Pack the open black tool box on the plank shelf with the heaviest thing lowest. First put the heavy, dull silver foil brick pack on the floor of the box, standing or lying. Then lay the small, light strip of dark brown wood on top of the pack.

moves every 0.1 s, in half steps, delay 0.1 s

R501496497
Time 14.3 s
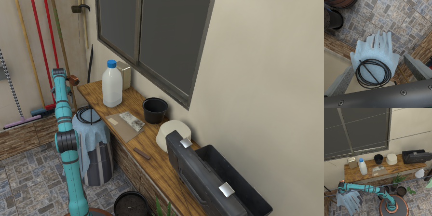C537 R343765592500600500401500511110

R502488499502502499500
R504472502506506494500
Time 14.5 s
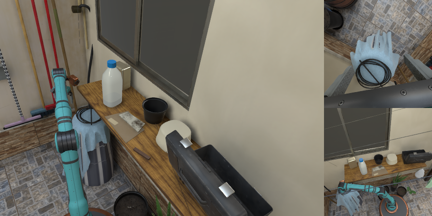C537 R343765592500600500401500511110

R508450505511514488500
R511428510516520483500
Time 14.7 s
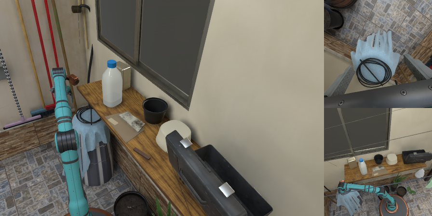C537 R343763592501600501401501513110

R517410516520526478500
R521398522524530474500
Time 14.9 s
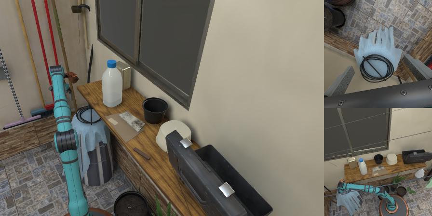C537 R344758593506600505402505519110

R527394528525532472500
R535396533528534473500
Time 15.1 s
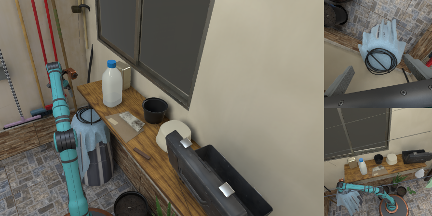C537 R346750595514599510404510527110

R544402541531534474500
R557410549531534474500
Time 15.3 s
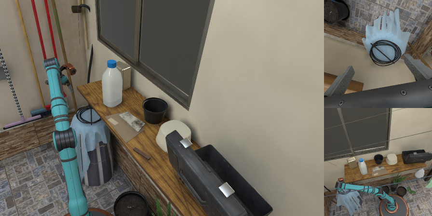C537 R348743598522596516408515536110

R569420561531534474500
R579432571532534475500
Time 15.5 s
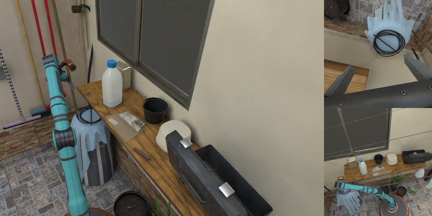C537 R352736601530593521413517545110

R593444581534534474500
R605452590535532476500
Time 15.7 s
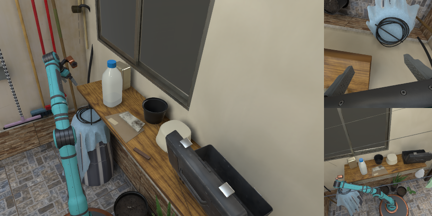C537 R358731607537589526418519554110

R614460596535532476500
R620466597535530476500
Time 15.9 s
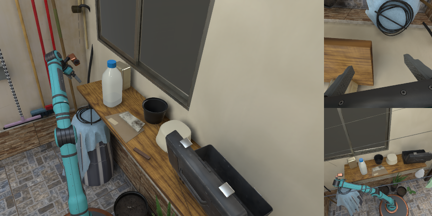C537 R365727614545584530424518563110

R625474599535530476500
R626478596535530476500
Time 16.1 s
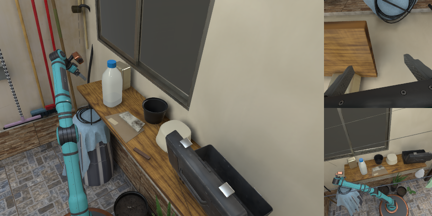C537 R374725622552578533431516570110

R625482592533528477500
R621486585532526480500
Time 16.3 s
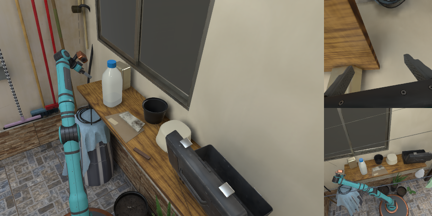C537 R383723629560572535438514577110

R608488572527520483500
R592492556522516486500
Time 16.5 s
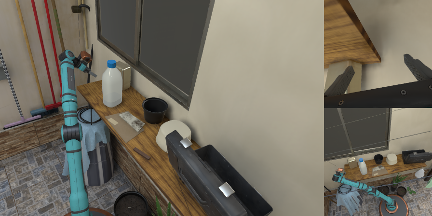C537 R392723636566566537444510582110

R564492535515512490500
R538494519
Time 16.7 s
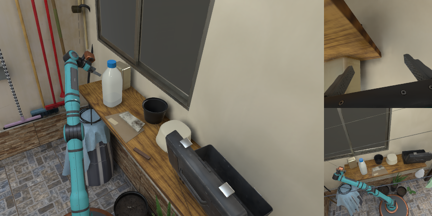C537 R399722641569562538448507585110

R519496507
hold
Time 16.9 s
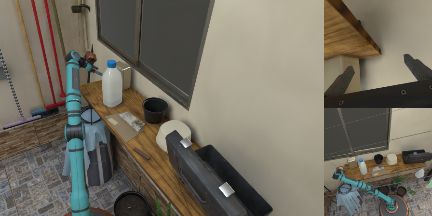C537 R402722642571560537450506586110

R503498498502500499500
hold
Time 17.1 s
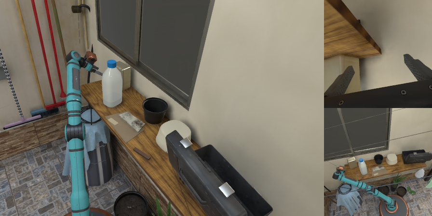C537 R402722643571559537450506586110

R502498496
hold
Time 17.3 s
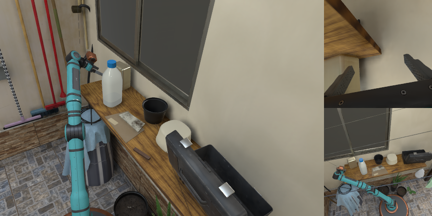C537 R402722643571559538450506586110

hold
R511500503502502499500
R526506515505504497500
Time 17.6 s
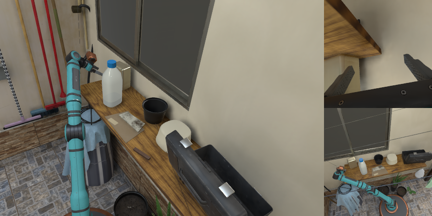C537 R402722643571559538450506586110

R548512524510508494500
R571518531515510490500
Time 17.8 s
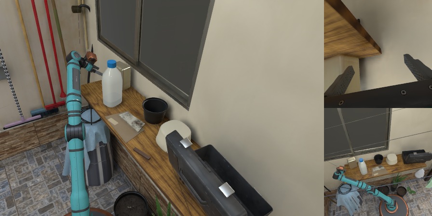C537 R403722643572558538450505587110

R586518524515512490500
R591516509514510492500
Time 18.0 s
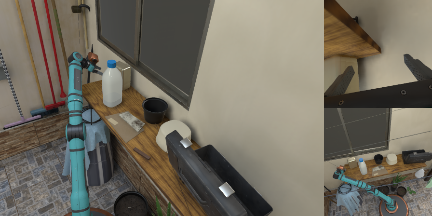C537 R408724646574555538453504588110

R580512492508508495500
R564506479
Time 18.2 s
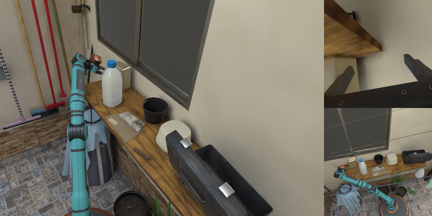C537 R415725648577552537456501590110

R546500471
R531498471502502499500
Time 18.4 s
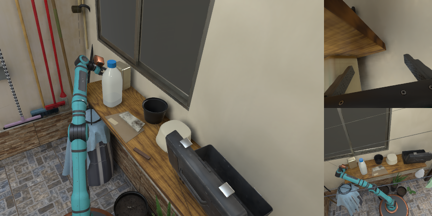C537 R420726647578551537457500590110

R523498472500504500500
R515498472500508500500
